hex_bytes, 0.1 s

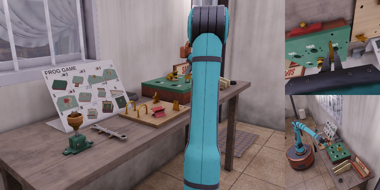R 253 269 1375, -39 85 34, -66 0 -75, 10. Base. Camera 1224, -1 28 96, 100 3 0

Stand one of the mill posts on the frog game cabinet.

79B6F983E800800800FEE800800800
